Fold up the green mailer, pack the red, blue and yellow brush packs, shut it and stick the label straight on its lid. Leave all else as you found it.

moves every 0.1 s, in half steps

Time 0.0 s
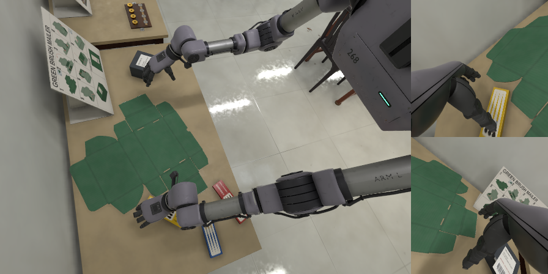C565 R478689398500600500405500467096t515488623i526605624m505606625r484606622l460602603e581632419 L482711268500600500595500533096t515512623i526395624m505394625r484394622l460398603e575619270

hold
R504486480498494502500 L492492482496496508500
R509464450494486504500 L479480456490490522500
R515448428490480506500 L475470436487488530500
R518442422488476508500 L473464433487490534500
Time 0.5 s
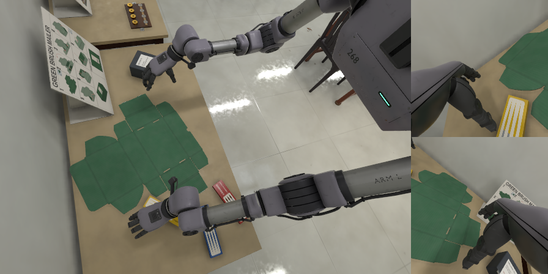C565 R480681387497600495410495458096t515488623i526605624m505606625r484606622l460602603e582633418 L477706258485599493591517538096t515512623i526395624m505394625r484394622l460398603e578621269

R523440426490476510500 L477462438489492534500
R525438428490476510500 L479458444489494534500
R529436431490476508500 L483454448489496534500
R529436435490476508500 L485450452491498534500
R533434437490476510500 L489448458493500534500
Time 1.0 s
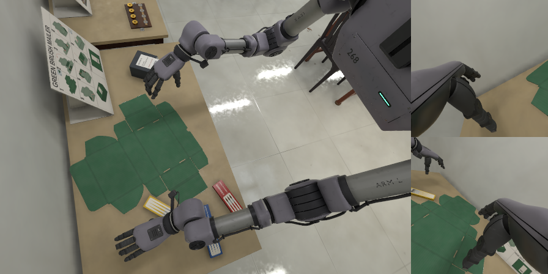C565 R487665369489598486422483440096t515488623i526605624m505606625r484606622l460602603e586634415 L471694244456588484579547538096t515512623i526395624m505394625r484394622l460398603e585626267

R537434439490476512500 L493448464493502532500
R541430443490476512500 L497444468491506530500
R543430445490476512500 L499444474493508530500
R545430449492476514500 L504442478493510528500
R549430451492476514500 L506444482493512526500
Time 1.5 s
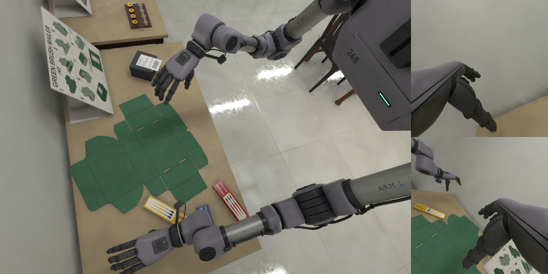C565 R498646354481595476439469427096t515488623i526605624m505606625r484606622l460602603e590636413 L470679237433572482566569530096t515512623i526395624m505394625r484394622l460398603e592630265

R537448465494482510500 L510444488494514524500
R518476484 L512446492494516524500e532514493
L516450500494518520500e532514501
L518450504494520518500
L522452506494520514500
